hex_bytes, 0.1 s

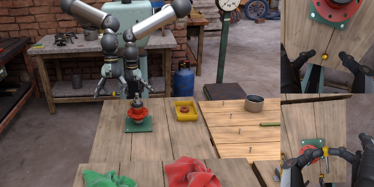R -148 533 990, 0 97 -24, -100 0 0, 7, tips 0 -16 129, 23 78 145, 0 9 130, -23 78 145. L -66 638 1195, 0 100 -1, -97 0 -25, 54, tips 0 37 144, 23 -99 132, 0 -35 147, -23 -100 131. Base. Camera 1544, -2 47 88, 100 5 0

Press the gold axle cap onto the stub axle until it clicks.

8837088CA7FD7F3804FFF8008008008008008008008008008008008007187B68997FA7F860992A80080080080080D80C800800800800800800800800800
